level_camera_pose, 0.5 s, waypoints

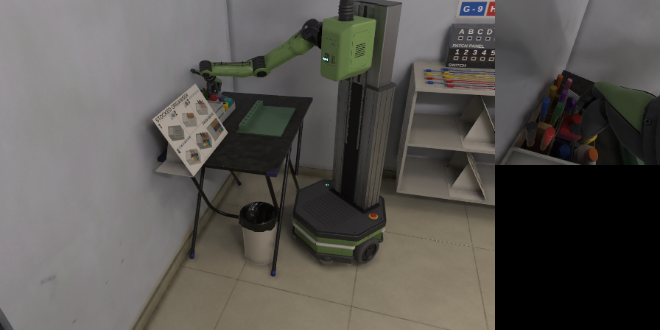R -246 805 2056, -15 98 9, 47 -1 88, 13, tips 15 32 124, 24 60 125, 6 61 126, -10 43 56. Base. Camera 1628, -3 53 85, 100 6 0
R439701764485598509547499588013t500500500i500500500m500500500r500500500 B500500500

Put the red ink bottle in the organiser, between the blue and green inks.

R439701764483598511547499588000t503521493i498491497m500489495r500499500
